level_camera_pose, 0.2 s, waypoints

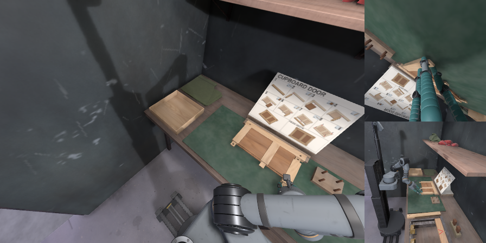R 516 731 151, 48 73 49, -51 69 -52, 31. Base. Camera 1590, 0 80 60, 100 0 0
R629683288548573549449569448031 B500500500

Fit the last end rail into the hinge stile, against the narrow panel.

R630683289549572549449569449020
